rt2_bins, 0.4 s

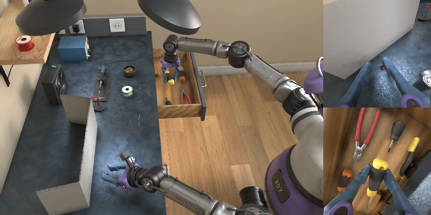R 523 -659 91, 3 6 -100, 98 19 4, 31. L 798 -57 173, 77 -45 -45, -51 -86 0, 27. Camera 648 553 1127, -5 -70 -72, -100 7 0

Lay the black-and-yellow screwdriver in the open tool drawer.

0 128 128 85 128 128 128 230 105 165 174 128 128 128 128
